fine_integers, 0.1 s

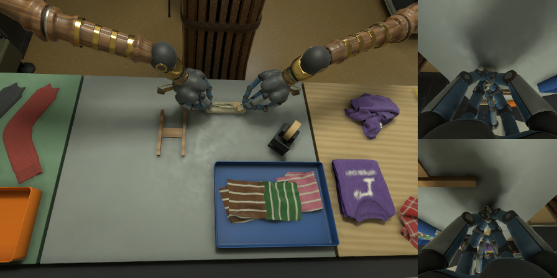R 368 -71 40, 1 48 -88, -70 63 34, 4, tips 0 -10 181, 15 2 181, -1 13 181, -13 2 181. L 364 101 46, 6 -54 -84, 65 66 -38, 4, tips 0 12 179, 13 -1 180, 0 -11 181, -13 -1 180. Base. Camera 824 -112 800, -37 7 -93, 1 100 7
36808,-7131,3953,-10876,26549,6740,356,0,-1022,18094,1527,227,18144,-79,1294,18085,-1312,178,18091,36408,10089,4635,9477,26323,-7467,401,0,1219,17899,1322,-67,18015,-35,-1142,18105,-1324,-70,18042,0,0,0

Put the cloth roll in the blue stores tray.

36809,-7149,4295,-10876,26547,6748,0,0,537,17232,-726,-46,16886,31,-806,16857,852,20,16831,36430,10079,5077,9483,26316,-7470,0,0,-1225,16258,-2337,0,15237,48,2682,15126,2586,2,15181,-5,-20,-4
